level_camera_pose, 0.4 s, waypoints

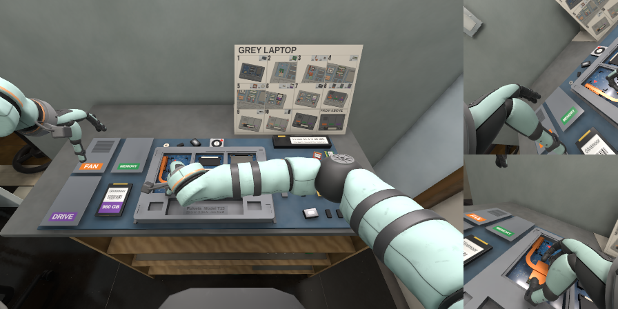R -182 489 301, -49 87 -1, -4 -1 100, 23, tips 13 15 91, 14 62 93, 5 38 53. L -332 341 322, 0 100 0, 0 0 -100, 81, tips 13 10 103, 18 -89 104, 3 -90 105. Base. Head 0 43. Camera 527, 0 77 64, 100 0 0
R455622325451587499496499600023t500500500i500500500m500500500 L417585330500600500500500400081t500500500i500500500m500500500 B500500500 E500500

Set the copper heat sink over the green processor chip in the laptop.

R454622325460592500496499600031t498493500i499507499m500499503
